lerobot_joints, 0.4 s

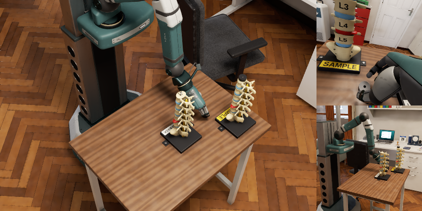R joints -7 49 122 -36 39, 573 94 799, 17 40 -90, 92 -40 0, 23, tips 15 21 125, 16 73 125, 6 43 74. Torso joints 649. Base. Camera 1252 -777 2183, -47 42 -78, 66 75 0
{"j1.pos": -6.7, "j2.pos": 49.4, "j3.pos": 122.2, "j4.pos": -35.5, "j5.pos": 39.1, "grip.pos": 24, "thumb_x.pos": 15.4, "thumb_y.pos": 20.6, "thumb_z.pos": 124.5, "index_x.pos": 15.5, "index_y.pos": 73.4, "index_z.pos": 125.5, "middle_x.pos": 6.4, "middle_y.pos": 43.4, "middle_z.pos": 73.8, "t1.pos": 649.1, "forward.pos": 0.0, "left.pos": 0.0, "turn_left.pos": 0.0}

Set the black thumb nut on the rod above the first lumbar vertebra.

{"j1.pos": -6.5, "j2.pos": 53.2, "j3.pos": 120.2, "j4.pos": -37.4, "j5.pos": 39.0, "grip.pos": 24, "thumb_x.pos": 15.5, "thumb_y.pos": 20.2, "thumb_z.pos": 124.6, "index_x.pos": 15.5, "index_y.pos": 73.6, "index_z.pos": 125.5, "middle_x.pos": 6.4, "middle_y.pos": 43.4, "middle_z.pos": 74.0, "t1.pos": 649.2, "forward.pos": 0.1, "left.pos": 0.0, "turn_left.pos": 0.0}
